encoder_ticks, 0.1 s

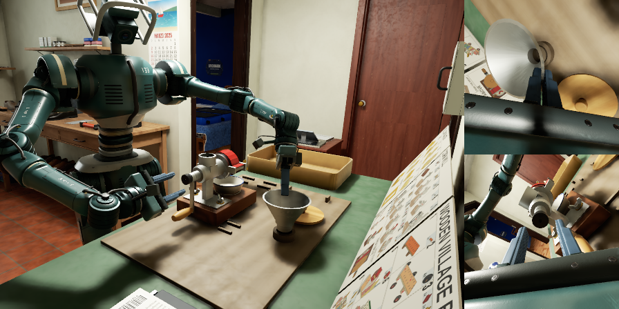R joints 54 34 -70 60 -21 76 -61, 504 -76 147, -18 98 0, 69 12 -71, 44. L joints 78 25 -82 47 -84 58 -121, 686 167 120, 33 -37 -87, -57 65 -50, 5. Torso joints 472. Base. Camera 1163 -509 450, -69 67 -27, 69 72 3
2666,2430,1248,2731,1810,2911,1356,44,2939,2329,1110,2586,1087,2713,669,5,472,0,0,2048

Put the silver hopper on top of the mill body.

2665,2430,1248,2732,1810,2911,1356,44,2948,2336,1113,2597,1088,2718,674,0,472,0,0,2048
